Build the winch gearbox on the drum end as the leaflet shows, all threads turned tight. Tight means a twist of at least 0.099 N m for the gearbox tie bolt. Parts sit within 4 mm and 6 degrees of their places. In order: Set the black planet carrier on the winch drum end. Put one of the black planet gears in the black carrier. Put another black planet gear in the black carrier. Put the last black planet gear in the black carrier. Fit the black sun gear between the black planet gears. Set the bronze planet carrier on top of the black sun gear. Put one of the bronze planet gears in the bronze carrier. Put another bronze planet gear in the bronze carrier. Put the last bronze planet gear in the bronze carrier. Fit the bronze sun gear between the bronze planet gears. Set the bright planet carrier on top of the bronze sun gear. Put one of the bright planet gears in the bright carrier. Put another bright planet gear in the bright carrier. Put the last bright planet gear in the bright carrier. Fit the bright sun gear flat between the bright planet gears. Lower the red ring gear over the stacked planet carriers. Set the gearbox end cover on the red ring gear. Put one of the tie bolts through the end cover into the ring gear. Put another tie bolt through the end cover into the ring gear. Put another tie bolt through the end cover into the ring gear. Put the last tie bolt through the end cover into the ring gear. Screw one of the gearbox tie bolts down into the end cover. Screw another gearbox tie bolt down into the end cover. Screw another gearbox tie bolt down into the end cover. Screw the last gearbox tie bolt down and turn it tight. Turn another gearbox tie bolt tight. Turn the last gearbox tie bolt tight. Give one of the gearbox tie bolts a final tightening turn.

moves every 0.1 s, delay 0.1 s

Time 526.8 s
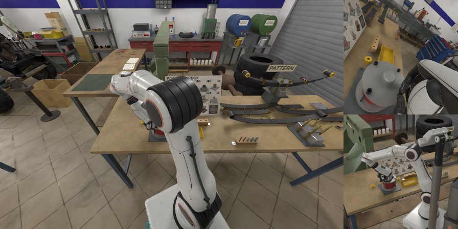C543 R475637367501600500591499459000t524554654i526581657m509562596r486557586l470557577e505541299

R498500502500517500500t503517491i504480489m500500496r500501496l500501497
R499500503501517501500m500501496r500501496l500501497
R500501504500518501500r500501497
R500501503500518501500i502480488m500502498r499502498l500501498
R499501502500518500500
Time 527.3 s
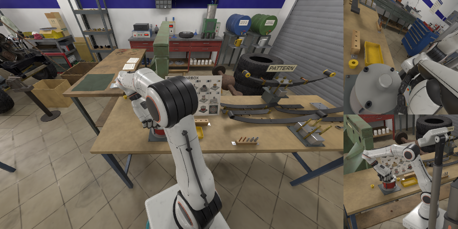C543 R475637367501600500573499432000t523555654i527582658m509563590r486559580l469559573e504543305

R499501502500518500500
R499501502500518501500t505515492r500502499
R500501503500517501500
R500501503500517501500
R500501503500518501500
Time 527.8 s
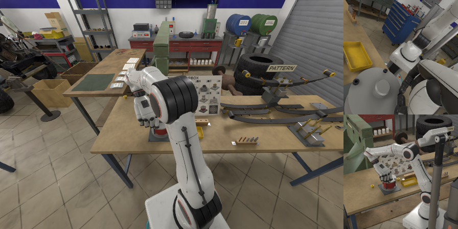C543 R475637368501600500546500411000t523555654i525582658m509564589r486561579l469560572e505544309

R500501503500518501500
R501501503500518500500
R501501503500518500500
R501501503500514501500
R501500503500507501500
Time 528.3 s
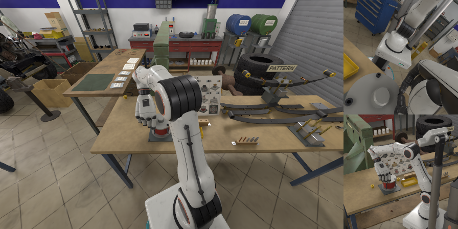C543 R475637368501600499515499401000t523555654i525582658m509564589r486561579l469560572e508545311

hold
hold
R500501501
R500501499t504511494i503484491
Rt501504498i501495497
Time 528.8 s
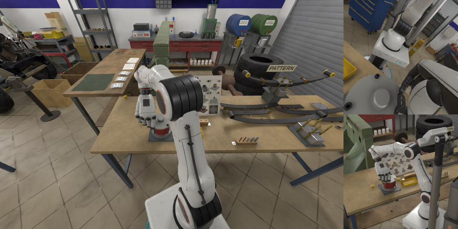C543 R475637368500600500512500401000t523555654i526581658m509564589r486561579l469560572e509545311

R500501499t499500500i500501500
Rt500499500i500502500
Rt500498500i500503500
Rt500497500
Rt500495500i499505500
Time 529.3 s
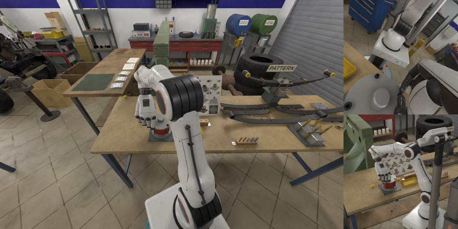C543 R475637367500600500512500401000t523553653i526583657m509564589r486561579l469560572e509544310

Ri499505501
Rt500498500i499505501
hold
R501500499501497500500i499503501
R501500498501480500500i499502502
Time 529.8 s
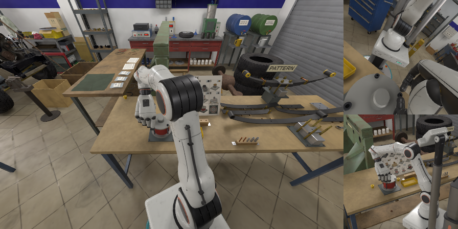C543 R475637367500600500512499401005t523549653i525588657m509564589r486561579l469560572e509544310

R501500498500462500500r501500500l499500500
R501500498500454500500
R502501498500452499500
R502501498501452499500i500500501r499500500l501500500
R502501499501456499500
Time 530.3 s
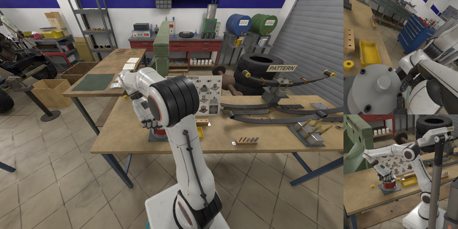C543 R476637367499600500576500435005t523549653i525588657m509564589r487561579l468560572e505543305

R501501500500472499500i499500502
R501500500
hold
R501501500501500500500t502501501i501496500m499498516r500496515l502496513
Rt502503501i501493499
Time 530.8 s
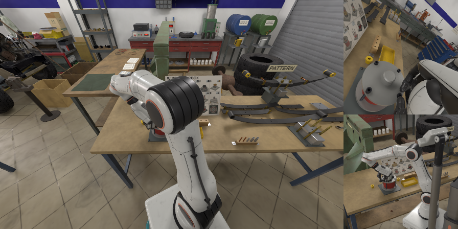C543 R476636367500600500593500463004t523549653i525587658m509564590r486561580l468559572e505540298

Ri501493499
Rt500503500i500494499m500501503
Rt500503500i500499499
Rt501501499i501496498r500500499
Rt501508495i502489494m500500497r500500496l500500497
Rm500500495l501500496
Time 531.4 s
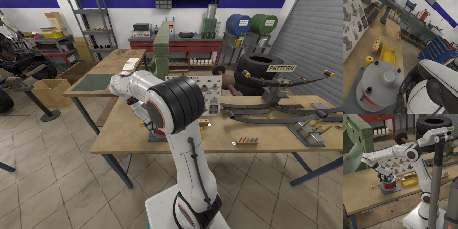C543 R476637367500600500593500464000t524553654i526581657m509562605r486557594l470556585e505540298

Rt501509496i502489495r500500496
R499500501t501510496i502489495m500500495r500500496l501501496
R497500502500501500500t502511495i502488494m500500496r500500496
R497500503500507500500m500500496r500501496l500501497
R498500503500514500500t502511495i503486493m500501496r500501497l500501497
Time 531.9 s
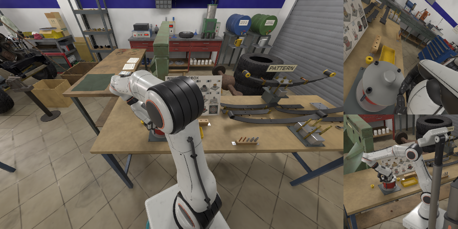C543 R475637367500600500593500463000t524554654i526581657m509562597r486557587l470557579e505540299

R499500502500517500500i503485492r500501497
R499501502500518500500t503510495i503484491m500501498r499502498l500501498
R499501502500518501500t504511494i503483490m500500498r499502498
R499501502499518501500t504512494
R499501503499518500500
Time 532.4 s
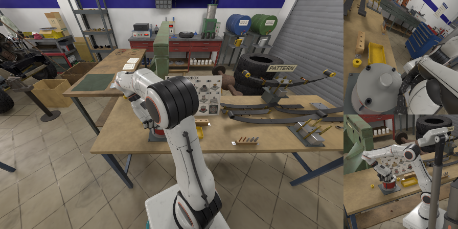C543 R475637367500600500578500437000t522554653i526582657m509563593r486559583l469558575e504543304

R499501503500518500500t505513493i504481489m500501499r500501498l500500499
R500501503500518501500
R500501503500518501500
R500501503500518500500t506514493i504480489m500500499r500501499l501501499
R500501503500518500500
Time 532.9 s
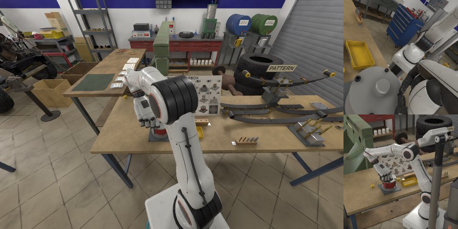C543 R475636368500600500552500415000t522555653i526582657m509564591r486560581l469558574e505544309

R501501503500518501500
R502501504500518501500
R502501504500518500500t506515492i503479487m500500499r500501499l500500499
R501501503500517500500
R501501503500510501500
